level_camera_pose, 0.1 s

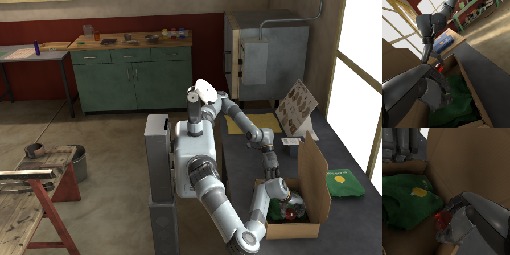R 397 1115 1199, 0 100 1, 91 0 42, 46, tips 17 13 124, 26 76 125, 6 76 125, -15 70 121. L 335 1083 1398, 2 99 -14, -17 14 98, 8, tips 17 -34 124, 25 -59 125, 6 -59 125, -14 -59 121. Base. Camera 1210, -2 48 87, 100 4 0
R599779550500600501591500542046t500500500i500500500m500500500r500500500 L584771600502599486483514598008t500500500i500500500m500500500r500500500 B500500500

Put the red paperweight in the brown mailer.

R599784550500600500591500542032t503521497i499487498m500493498 L584771600502599486483514598009
